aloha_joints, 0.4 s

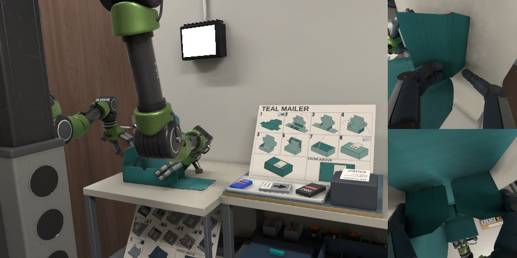R joints -11 7 78 40 -46 -167, 537 28 31, -13 73 -67, -99 -3 16, 126, tips 0 -90 136, 12 89 137, -12 90 136. L joints 13 11 94 -1 -96 -100, 553 240 97, 14 -61 -78, 5 79 -61, 36, tips 0 27 145, 12 -26 146, -12 -26 147. Torso joints 744. Base. Camera -515 -710 418, 85 50 -16, 50 -87 -6
[0.223, 0.185, 1.646, -0.011, -1.683, -1.748, 0.29, 0.000, 0.027, 0.145, 0.012, -0.026, 0.146, -0.012, -0.026, 0.147, -0.197, 0.123, 1.364, 0.695, -0.808, -2.911, 1.00, 0.000, -0.090, 0.136, 0.012, 0.089, 0.137, -0.012, 0.090, 0.136, 0.744, 0.000, 0.000, 0.000]

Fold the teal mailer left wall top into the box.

[0.023, 0.119, 1.716, -0.287, -1.627, -1.566, 0.29, 0.000, 0.027, 0.145, 0.012, -0.026, 0.147, -0.012, -0.026, 0.147, -0.197, 0.122, 1.362, 0.699, -0.805, -2.915, 1.00, 0.000, -0.088, 0.136, 0.012, 0.088, 0.138, -0.012, 0.088, 0.137, 0.744, 0.000, 0.000, 0.000]
